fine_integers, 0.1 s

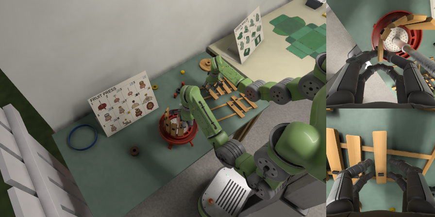R 570 -355 5, 0 0 -100, 31 95 -1, 36, tips 18 -26 147, 18 26 147, -18 26 147, -18 -26 147. L 488 85 195, 0 -1 -100, 72 -69 1, 6, tips 19 10 146, 18 -12 146, -18 -5 145, -18 5 145. Base. Camera 201 627 1220, 36 -43 -83, -77 -63 0
56974,-35529,464,-4981,-30989,86,3597,1831,-2602,14650,1842,2595,14693,-1842,2575,14664,-1842,-2589,14690,48789,8509,19520,28815,12367,4,602,1857,1022,14638,1842,-1180,14632,-1842,-519,14533,-1842,494,14530,0,0,0

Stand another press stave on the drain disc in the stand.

57092,-35638,-1011,-4978,-31010,90,3605,1831,-2606,14647,1842,2589,14686,-1842,2587,14661,-1842,-2511,14683,48843,8420,18743,28809,12368,16,0,1854,-794,13761,1842,1403,13242,-1842,1752,13188,-1842,-1775,13184,-2,1,-1
